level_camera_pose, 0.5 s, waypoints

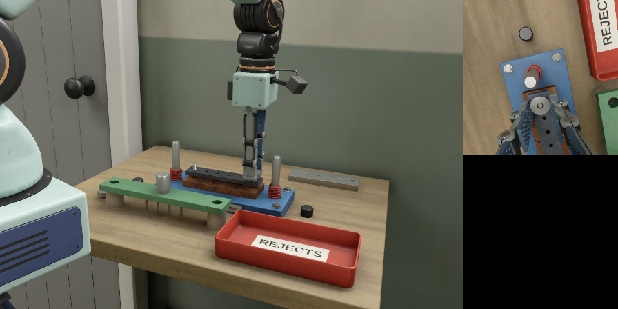R 50 274 756, 1 100 0, -33 1 -94, 26. Base. Camera 355, 1 31 95, 100 -3 0
R512568439501600500467501406026 B500500500

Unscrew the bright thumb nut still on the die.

R512568438501600500561499420000
